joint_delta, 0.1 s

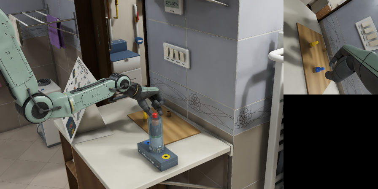R joints -9 7 86 -4 -43 -31, 676 78 90, 35 -32 -88, 83 55 13, 12, tips 19 35 149, 21 77 150, 8 53 90, -13 48 80. Torso joints 838. Base. Camera 6 -1056 753, 43 81 -39, 87 -49 -7

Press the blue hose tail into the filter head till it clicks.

R496500487494513508499t500500500i500501500m500499500r500500500 B500500500
